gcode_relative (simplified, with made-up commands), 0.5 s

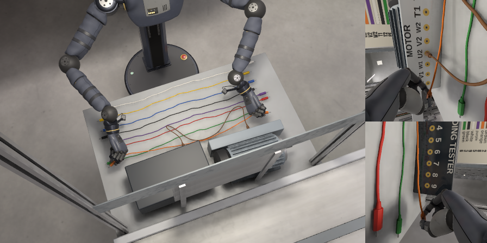R 727 -418 64, 48 -61 -63, 82 58 6, 1, tips 13 35 124, 16 59 125, 6 44 68, -10 42 60, -22 40 55. L 732 316 71, 33 71 -62, -93 37 -6, 1, tips 14 -35 125, 16 -59 125, 6 -44 68, -10 -41 60, -22 -40 55. Base. Camera 1278 -254 1688, -36 11 -93, 33 94 -2

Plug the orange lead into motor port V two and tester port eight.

T1 G91 G1 X-12.6 Y17.9 Z29.5 A-2.0 B2.9 C16.8 S0.0
T1 M100 (thumb) 0.9 5.4 -1.3
T1 M100 (index) 1.6 -4.6 -1.9
T1 M100 (middle) 0.1 0.6 -4.5
T1 M100 (ring) 0.2 1.3 -2.4
T1 M100 (little) -0.1 1.1 -2.6
T2 G91 G1 X-2.7 Y-28.4 Z27.0 A1.4 B3.1 C-20.5 S0.0
T2 M100 (thumb) 0.2 -0.7 0.2
T2 M100 (index) 0.8 2.0 0.0
T2 M100 (middle) 0.1 -0.1 -1.9
T2 M100 (ring) 0.1 -1.2 -2.5
T2 M100 (little) -0.3 -1.3 -2.2
